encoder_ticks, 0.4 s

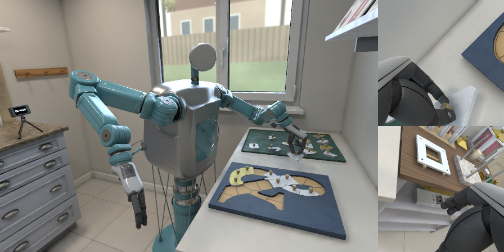R joints 70 147 -90 137 -106 30 -147, 198 -540 122, -5 0 -100, 88 -47 -5, 96, tips 15 -12 123, 21 106 124, 4 106 125. L joints 56 40 -48 118 31 -95 58, 525 195 84, 0 0 -100, -100 -10 0, 2, tips 15 -35 124, 16 -59 125, 7 -45 65. Torso joints 260. Base. Camera 635 -908 527, -52 80 -28, 84 54 -4
2847,3718,1025,3610,838,2391,373,96,15,-12,123,21,106,124,4,106,125,2687,2499,1498,3392,2402,963,2712,2,15,-35,124,16,-59,125,7,-45,65,260,0,0,2048

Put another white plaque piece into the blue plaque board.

2848,3716,1023,3609,835,2390,374,96,15,-12,123,21,106,124,4,106,125,2759,2306,1409,3258,2327,940,2739,0,16,-41,122,17,-52,124,7,-45,64,261,0,0,2048
